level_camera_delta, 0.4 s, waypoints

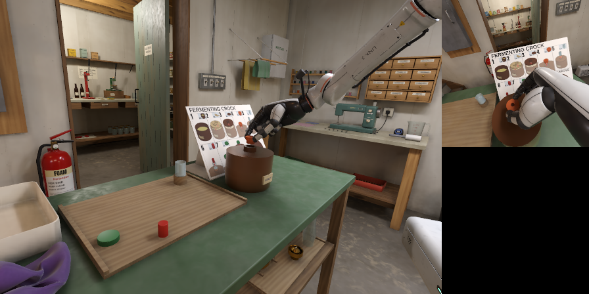R 120 156 800, -64 71 -27, -39 0 92, 19, tips 21 38 176, 22 93 178, 10 64 89, -14 60 80, -31 59 72. Camera 341, 1 25 97, 100 -5 0

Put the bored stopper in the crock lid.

R501504502500500500485t501513497i501488497m500500500r500500500l501500500
